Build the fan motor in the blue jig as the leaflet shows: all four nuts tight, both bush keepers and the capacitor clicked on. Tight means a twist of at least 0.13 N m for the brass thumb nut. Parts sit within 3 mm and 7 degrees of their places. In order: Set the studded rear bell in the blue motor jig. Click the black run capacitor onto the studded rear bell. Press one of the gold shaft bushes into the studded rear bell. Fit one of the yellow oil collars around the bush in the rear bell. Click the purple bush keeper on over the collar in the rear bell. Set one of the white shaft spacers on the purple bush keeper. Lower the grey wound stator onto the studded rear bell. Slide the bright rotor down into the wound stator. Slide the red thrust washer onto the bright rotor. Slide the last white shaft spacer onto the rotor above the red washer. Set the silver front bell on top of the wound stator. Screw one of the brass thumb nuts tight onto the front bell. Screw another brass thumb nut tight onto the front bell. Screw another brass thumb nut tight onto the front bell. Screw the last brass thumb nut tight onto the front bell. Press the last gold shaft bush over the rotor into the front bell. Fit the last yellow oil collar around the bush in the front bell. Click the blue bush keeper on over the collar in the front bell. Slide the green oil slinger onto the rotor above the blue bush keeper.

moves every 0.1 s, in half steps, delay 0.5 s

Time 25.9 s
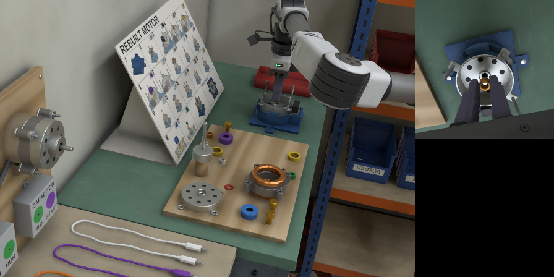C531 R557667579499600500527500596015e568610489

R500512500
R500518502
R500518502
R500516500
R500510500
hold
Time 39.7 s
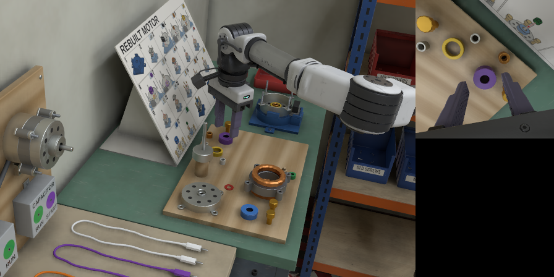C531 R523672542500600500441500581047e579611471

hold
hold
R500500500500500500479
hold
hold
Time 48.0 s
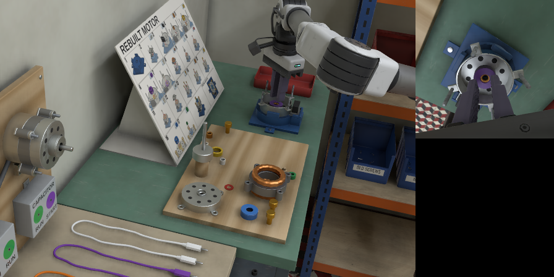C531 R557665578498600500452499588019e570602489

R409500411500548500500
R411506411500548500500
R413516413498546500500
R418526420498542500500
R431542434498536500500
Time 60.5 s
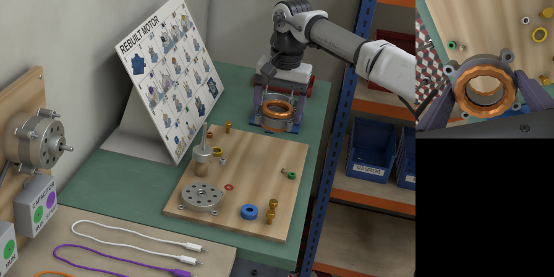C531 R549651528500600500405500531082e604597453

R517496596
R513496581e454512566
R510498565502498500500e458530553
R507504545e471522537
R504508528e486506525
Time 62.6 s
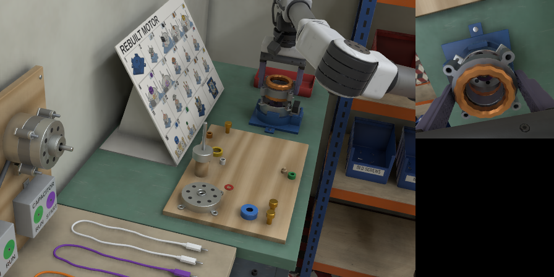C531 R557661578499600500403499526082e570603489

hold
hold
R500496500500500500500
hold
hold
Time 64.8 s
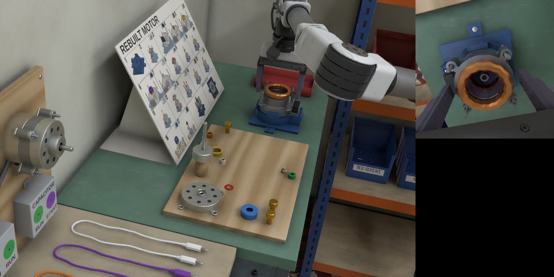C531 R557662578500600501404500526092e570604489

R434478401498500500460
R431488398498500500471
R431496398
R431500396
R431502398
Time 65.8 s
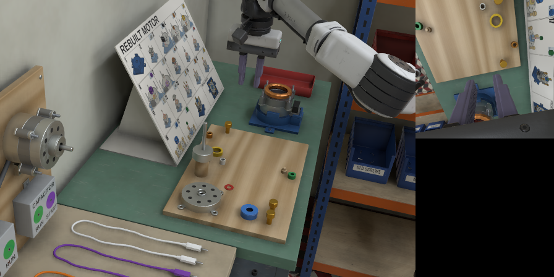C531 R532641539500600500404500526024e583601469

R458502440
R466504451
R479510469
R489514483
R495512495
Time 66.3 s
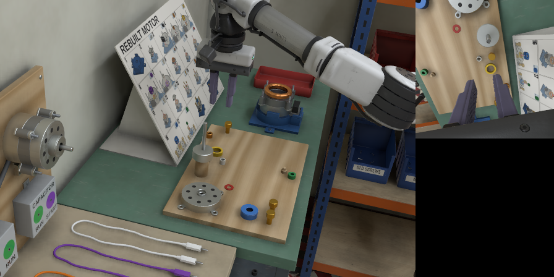C531 R516641515500600500404500526024e586604464

hold
R500500500
hold
R500502500
R500514500
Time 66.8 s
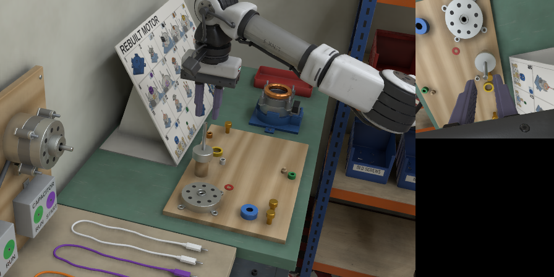C531 R509643506500600500403500526024e586606464

R500526500
R500534500
R500538500
R500534500
R500526500
R500518500
R500510500
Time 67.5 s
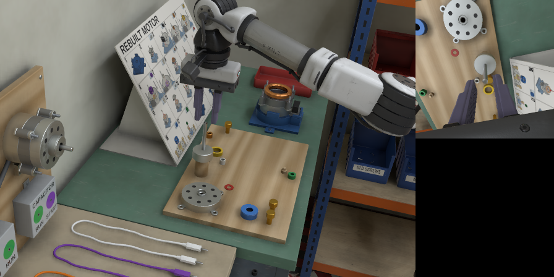C531 R509646506500600500404500526024e586607463

R500504500
hold
R500500500500500500476
hold
hold
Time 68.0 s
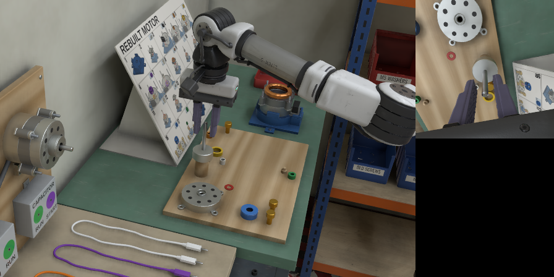C531 R509653506500600500403500526024e586611462

R500500500
hold
hold
hold
hold
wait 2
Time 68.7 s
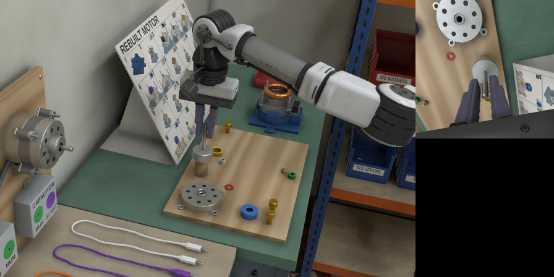C531 R509654506500600500403500526008e586611462

R500482500
R500460500
R500430500
R502412502
R510400513500504502500
R521404531500508500500
R541436564500516500500
R559472592500526500500
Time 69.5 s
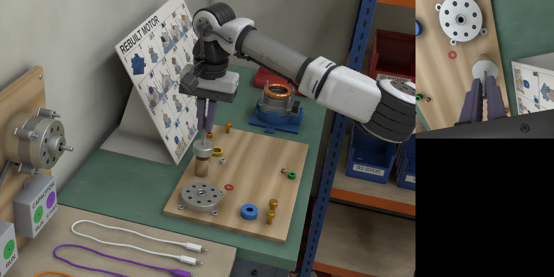C531 R509649506500600500403500526008e586610463

R569494604500532500500
R572500608500534500500
R572500608500536500500
R574500610500540498500
R574500608500540498500
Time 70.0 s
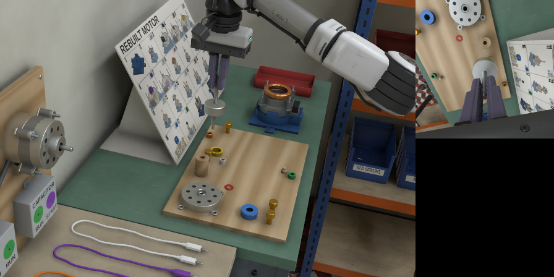C531 R515629515499600500406499534008e586599467

R572500608502540498500
R569498604502536500500
R567498603500534500500
R561500592500528500500
R555500580500524500500
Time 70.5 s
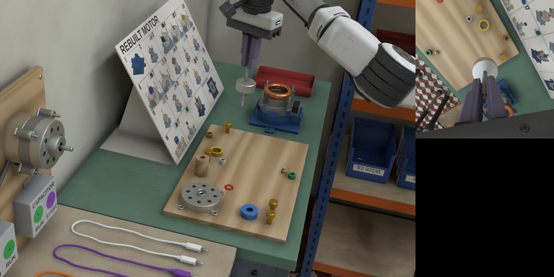C531 R534628543499600500422500563008e583597471

R545502564500518500500
R535506553500514500500
R522514535502508500500
R513518518502504500500
R505512505
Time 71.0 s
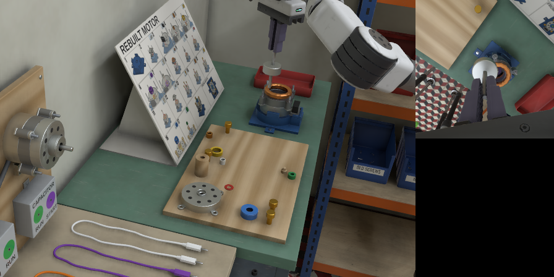C531 R551629568499600500444500583008e575595484

R502504502
hold
R500498500
R498502500
R500520500498500500500
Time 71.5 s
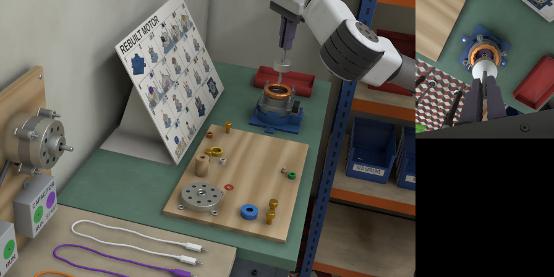C531 R557632578499600500451499587008e572595492

R500542498
R500552498
R500550498
R500532500
R502516500
hold
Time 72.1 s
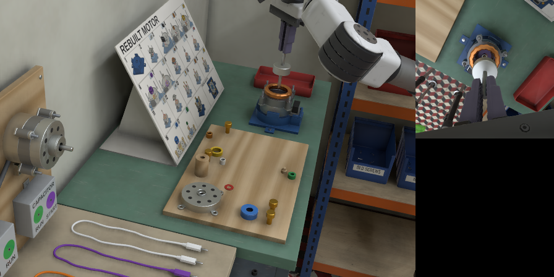C531 R557635578499600500451500587008e571596492

R500500500
hold
hold
R500512500
R500528500
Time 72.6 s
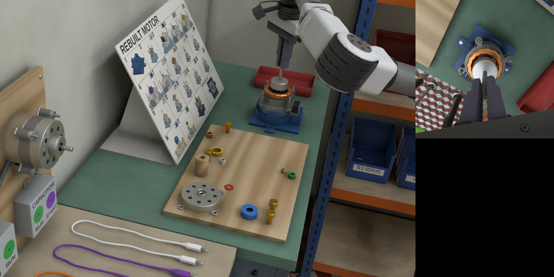C531 R557644578499600499451500587008e570601491

R500536500
R502534500
R502526500
R500518500
R500508500
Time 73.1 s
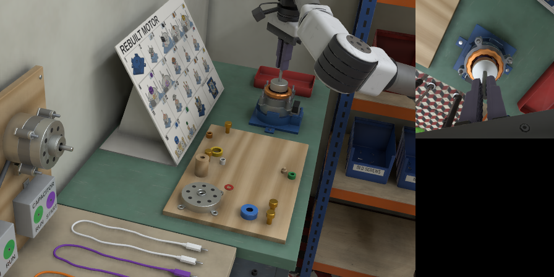C531 R557646578499600499451500587008e570601491

R500504500
hold
hold
R500502500500500500515
hold
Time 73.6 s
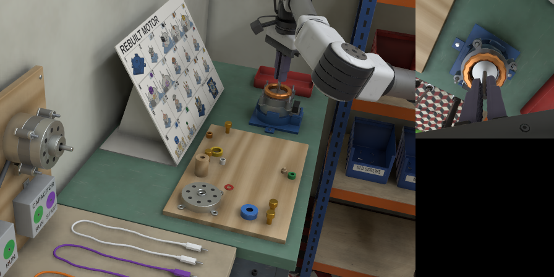C531 R557653578499600500451500587008e569605490

hold
hold
hold
hold
hold
hold
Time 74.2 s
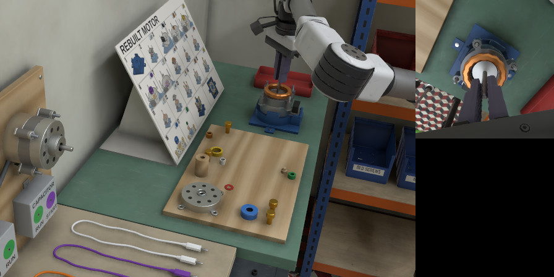C531 R557654578499600500451500587017e569605490

R500482500
R500460500
R497438496
R494432485500500500510
R479452447
R463480407
R453496384
R453500382e559494414
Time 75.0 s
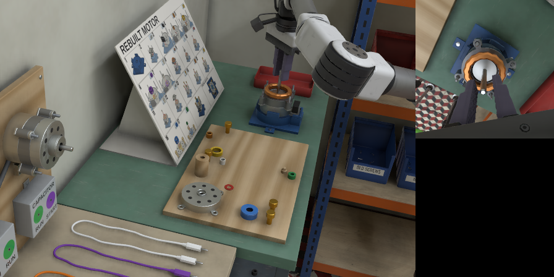C531 R557650578499600500451500587023e569604490

R453500384500500500500e563486423
R453500382e558498432
R453500382
R453502382e557494448
R453508382e556490455
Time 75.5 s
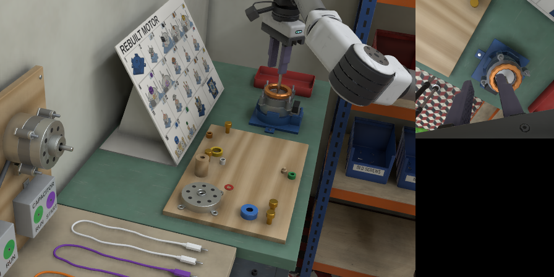C531 R551640562499600500451500587033e576603478

R453514382e544506461
R454530388e533528464
R457548393e526534470
R463566407
R470580424500500500500
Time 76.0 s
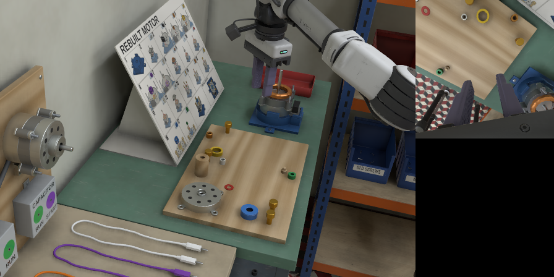C531 R539640532499600500451500587033e591602461

R479588447
R486584466
R493574483
R497562492
R500548498
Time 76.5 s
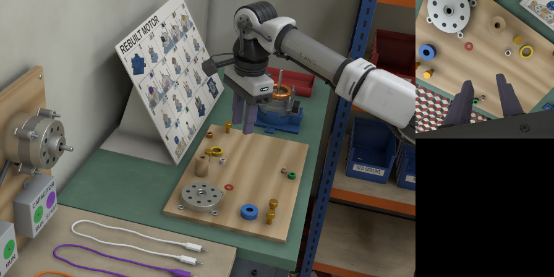C531 R528650503500600500451500587033e600608452

R500534500
R500518500
hold
hold
hold
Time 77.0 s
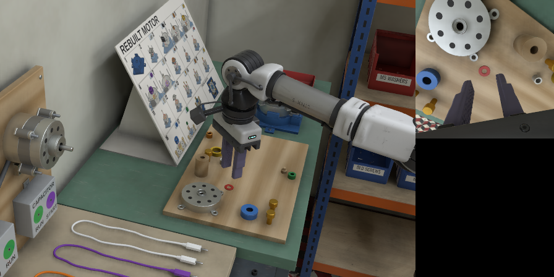C531 R524670495500600500451500587033e601619449

R500508500
R500518500
R500522500
R500516500
R500510500
R500506500
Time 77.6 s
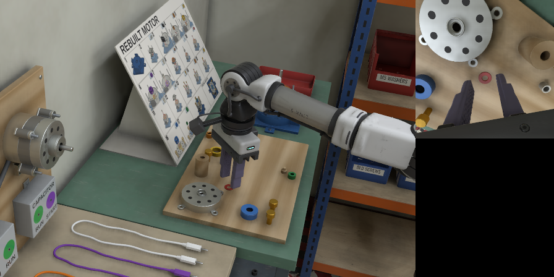C531 R524675495500600500451500587033e602621448

hold
hold
R500500500500500500483
hold
hold
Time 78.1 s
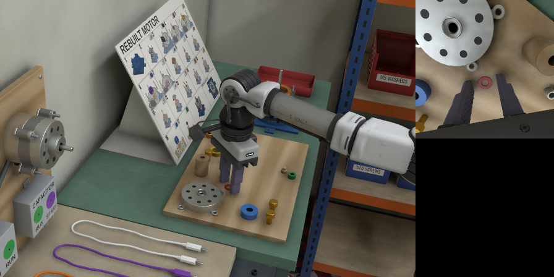C531 R524679495500600500451500587033e602623448

hold
hold
hold
hold
hold
R500482500
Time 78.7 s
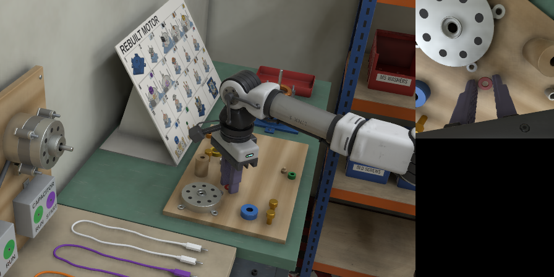C531 R524679495500600500451500587019e602623448

R500460502
R503432506
R506416513
R511402531
R518398552
R528404575
R536420589
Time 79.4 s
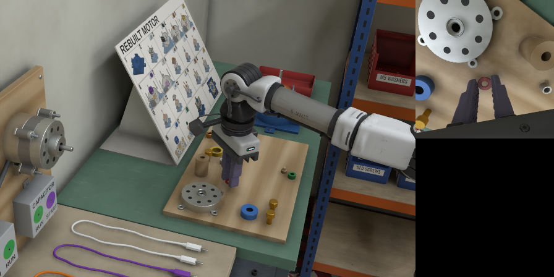C531 R524674495500600500451500587019e602621448

R541442605
R544458612
R545474618
R545484618
R545492620
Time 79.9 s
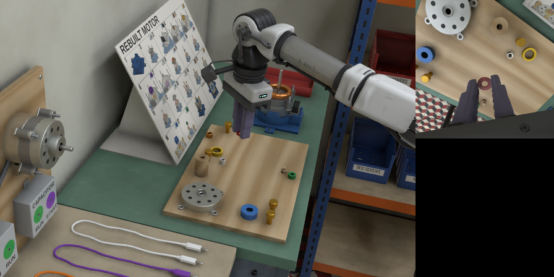C531 R529649507499600500451500587019e600608452

R547496620
R545500618
R542502613
R538502601
R536500589
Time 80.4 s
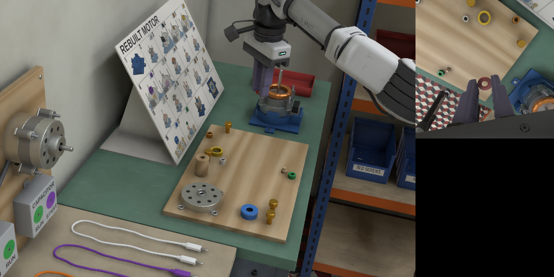C531 R540641537499600500451500587019e591599462

R530500574
R524502561e473500549
R515510542500500500500e475518532
R508516523e479526520
R503512508e489518508
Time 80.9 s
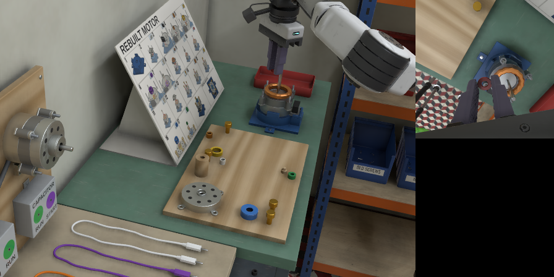C531 R551641565500600500451500587019e579594479

hold
R500500500
hold
hold
R504504501
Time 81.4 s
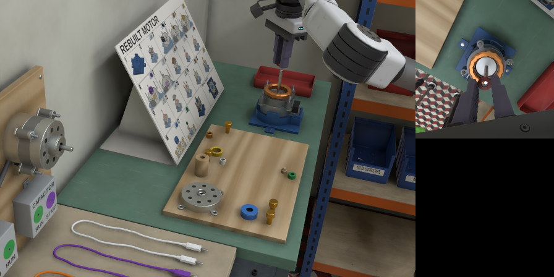C531 R556643577500600500451500587019e573596489

R509508505
R507510503
R502510502
R500512500
R500516500
R500522500
R500530500
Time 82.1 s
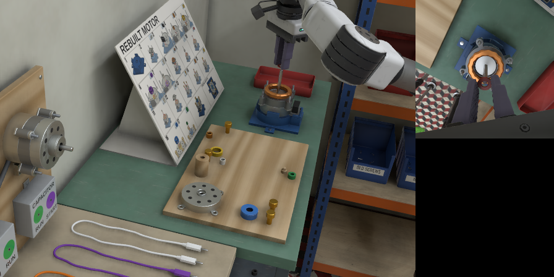C531 R557644578499600500452500587019e572597490

R500544500
R500554500
R500552502
R500546502
R500532500
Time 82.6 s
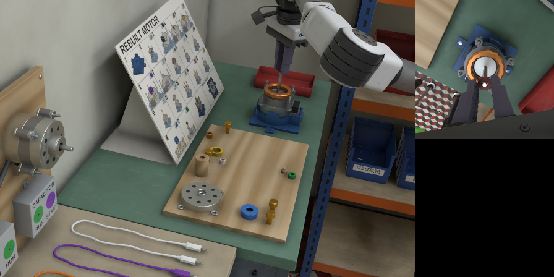C531 R557648578499600500452500587019e571598490

R500520500
R500510500
R500508500
hold
R500502500
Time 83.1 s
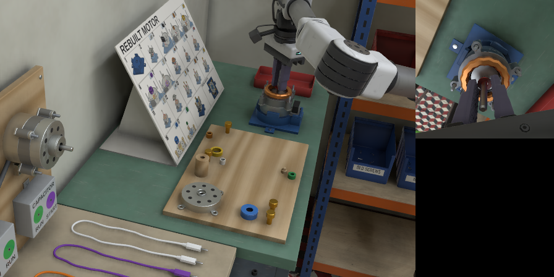C531 R557660578499600500452500587019e570604489

hold
hold
R500502500500500500510
R500502500500500500506
hold
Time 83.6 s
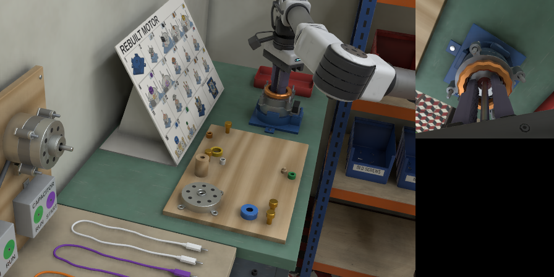C531 R557663578499600500452500587019e569605489

hold
hold
hold
hold
hold
R500482500
